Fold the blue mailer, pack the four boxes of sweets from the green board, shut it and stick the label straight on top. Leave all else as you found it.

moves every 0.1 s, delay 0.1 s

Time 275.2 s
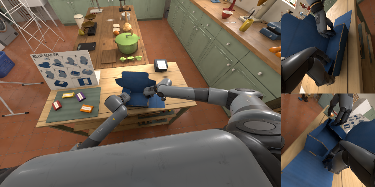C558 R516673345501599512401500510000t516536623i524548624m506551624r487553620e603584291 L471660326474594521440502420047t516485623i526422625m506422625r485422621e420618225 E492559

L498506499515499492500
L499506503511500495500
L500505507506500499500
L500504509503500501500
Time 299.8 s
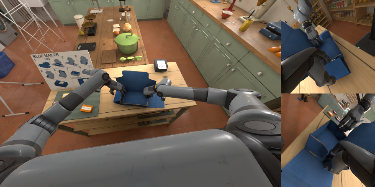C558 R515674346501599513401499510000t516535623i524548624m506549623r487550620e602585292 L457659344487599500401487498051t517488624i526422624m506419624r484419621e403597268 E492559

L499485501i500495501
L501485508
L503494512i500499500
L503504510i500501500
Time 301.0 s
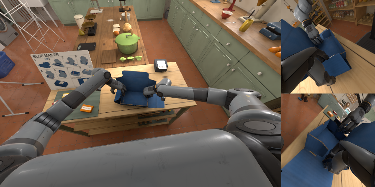C558 R515674347501599513401499510000t516535623i524548624m506549623r487550620e602585292 L458660347487599501401487499052t517488624i527419625m506419624r485421620e405597271 E492559

hold
Lr500497501
hold
L498505501499500500500t500503500i500497500m500497500r499493501
L494502498499500493500t500509500i501492500m500492500r499486501
L490500495499500485500t500514500i501487500m500487500r498481501
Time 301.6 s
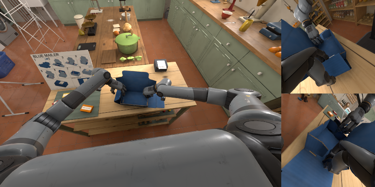C558 R515674346500599513401499510000t516536623i524548624m506549624r487550620e602585292 L458660347489599501401489499056t517489624i527417625m506417624r484417621e404597269 E492559

L492499496499500482500t500512500i501488500m500488500r498481498
L496500498499500481500r499493499
L497502501500500481500r500502500
L496503502500500481500
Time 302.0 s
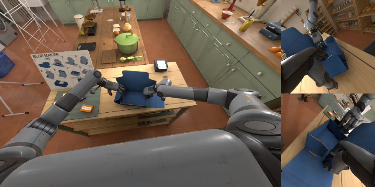C558 R516673346501599513401499510000t516536623i524548624m506549623r487550620e602585292 L456659345516599500401516500082t517503624i528404625m506404625r483399621e404599265 E492559

L496504502499500481500
L496505502499500481500
L497507502500500481500r500501500
L499508501500499481500
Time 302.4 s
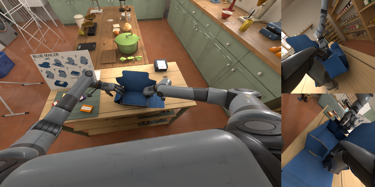C558 R515674346501599513401499510000t516536623i524548624m506549623r487550620e602585292 L456660345543590500410543500083t517503624i528404625m506403625r483403621e408602266 E492559

L502508501500500481500
L503508501500500483500
L503506501499500489500
hold
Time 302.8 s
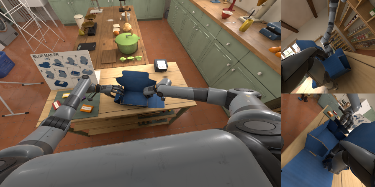C558 R515674346501599512401499510000t516535623i524548624m506549623r487550620e602585292 L457663344566575500425566500083t517503624i528404625m506403625r483403621e415603271 E492559

L500501502500500500500
hold
L501500502500500502500t500498500i500501500m500503500r500502500
L510493502499500506500t500492500i499506499m500508500r501508500
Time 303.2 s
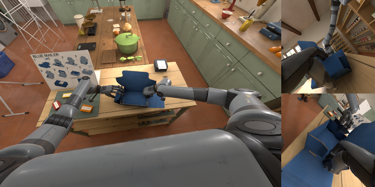C558 R515674346501599513401499510000t516535623i524548624m506549623r487550620e602585292 L458662344566575500425566500082t517503624i528404625m506404625r483404621e415603271 E492559

L520486501499500511500t500489500i499510499m500512500r501511500
L521489499500500513500t500493500i499510500m500512500r501511500
L518495499500500513500t500504500i499511500m500510500r500499500
L515500500500500511500t501484500i500507500m500501499r500502500e492497495
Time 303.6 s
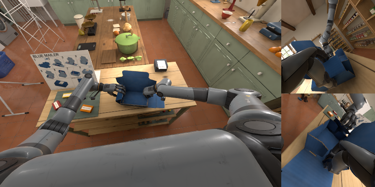C558 R515674346501599513401499510000t516536623i524548624m506549624r487550620e602585292 L464658344553585500415553500066t516498623i527415625m506417625r484412621e410605264 E492559

L514502501500500510500t502465497i499513499m500503499r500504500
L513504501499500508500t504452491i499518497m500507498r500506500
L512504501499500506500m500510498
L509504501500500503500t505454489i498522495m500514497r501508500
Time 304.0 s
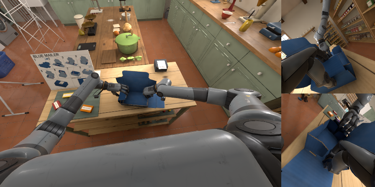C558 R516674347501599513401500510000t516535623i524548624m506549623r487550620e602585292 L469659343540592500408540500057t516493623i527421625m506417624r484410621e409603265 E492559

L505503501t505456488i498524495m500512498r501509500
Lt504462491i499518497m500506500
Lt503469494i499512499m500501501r500504500
Lt502477497i500507500m500498501
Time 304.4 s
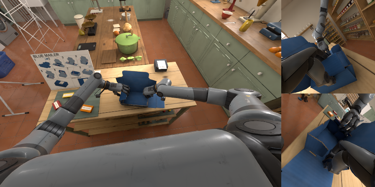C558 R516674346501599513401500510000t516535623i524548624m506549623r487550620e602585292 L470659343537593500407537500048t516490624i526424624m506426623r484413621e409603264 E492559

L502504501t501486499i500504500r500502500
L498504501500500497500t500497500i500502500m500501500r500501500
L496505501500500496500t500499500i500502499m500502499r500501500
L499504501499500496500t500499500i500501499m500500499r500499500
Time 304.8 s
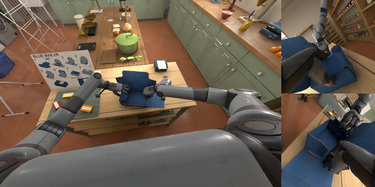C558 R515674346501599513401499510000t516536623i524548624m506549623r487550620e602585292 L469659343539592500408539500053t516493624i526422624m506425624r484412621e408604264 E492559

L502503501499500496500t500499500i500499500m500499500
L503501501500500495500t501499500m500497500r500498500
L502500501500500495500t501502500i501494501m500492501r499493500
L502500501500500495500t501505500i501487501m500484501r499490499
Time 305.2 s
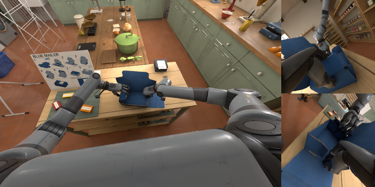C558 R515674346501599513401499510000t516536623i524548624m506549623r487550620e602585292 L470659343544590500410544499060t516496623i527419624m506421624r483408621e409604264 E492559

L502500502500500494500t501506500i501484500r499489500
L502499502500500494500i501492500r500495500
L501498502500500496500t501501500i500499500r500501500
Li500502500r500504500
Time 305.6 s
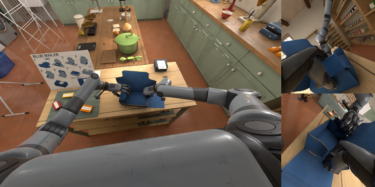C558 R515674346501599512401499510000t516535623i524548624m506549623r487550620e602585292 L471658343550586500414550499080t516503623i528406625m506408624r483399621e411605264 E492559

L500501502499500499500t501497501r500504500
Lt501496501i500501500r500504500
Lr500504500
L500501502500500500500t501495501r500504500
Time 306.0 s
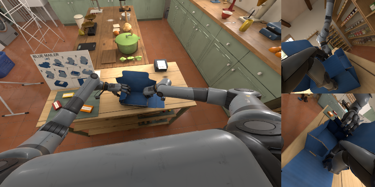C558 R515674346501599512401499510000t516535623i524548624m506549623r487550620e602585292 L471658343551586500414551499078t517502623i528408625m506408624r483405621e411605264 E492559

L501501502
L500500502500500495500t501495500
L498498502500500488500
L496498501500500483500t500497500i500502500m500501500r500503500
